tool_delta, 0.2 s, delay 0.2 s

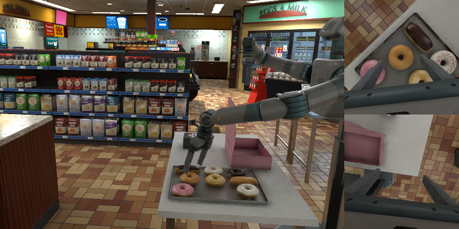R 494 216 1897, 0 100 0, 6 0 100, 128. L 110 544 1252, -22 96 19, 62 -1 78, 109. Base. Camera 630, 0 23 97, 100 -2 0

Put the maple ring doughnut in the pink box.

R500500500500500500500 L503498507500502502500 B500500500
